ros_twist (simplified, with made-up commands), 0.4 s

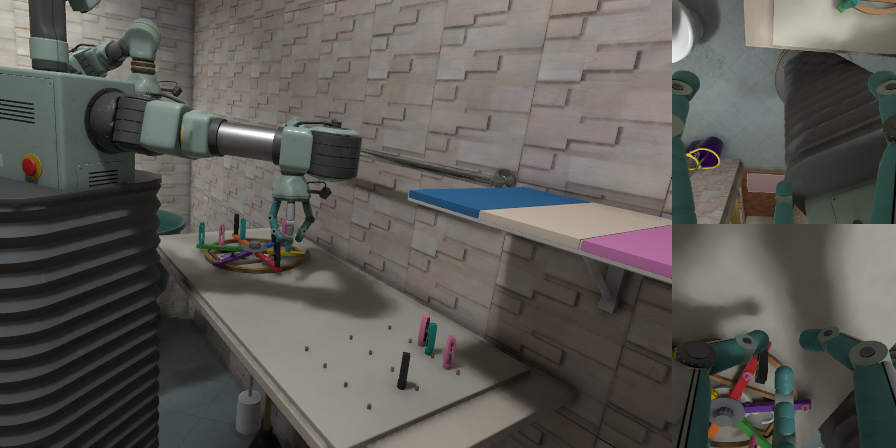R 306 -414 968, -9 -7 -99, -81 58 3, 32, tips 0 -23 146, 21 12 146, -21 12 146. L 326 53 1166, 0 0 -100, 0 -100 0, 142, tips 0 82 147, 71 -41 147, -71 -41 147. Base. Camera -641 -867 1279, 91 33 -25, 36 -93 10

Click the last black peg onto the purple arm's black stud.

right_twist: {linear: {x: -0.145, y: -0.179, z: -0.014}, angular: {x: -0.12, y: -0.16, z: -0.34}}
right_gripper: {position: 0.032}
right_thumb: {thumb_x: 0.000, thumb_y: 0.000, thumb_z: 0.000}
right_index: {index_x: 0.000, index_y: 0.000, index_z: 0.000}
right_middle: {middle_x: 0.000, middle_y: 0.000, middle_z: 0.000}
left_twist: {linear: {x: -0.001, y: -0.001, z: 0.000}, angular: {x: 0.00, y: 0.00, z: 0.00}}
left_gripper: {position: 0.142}
left_thumb: {thumb_x: 0.000, thumb_y: 0.000, thumb_z: 0.000}
left_index: {index_x: 0.000, index_y: 0.000, index_z: 0.000}
left_middle: {middle_x: 0.000, middle_y: 0.000, middle_z: 0.000}
cmd_vel: {linear: {x: 0.000, y: 0.000}, angular: {z: 0.000}}
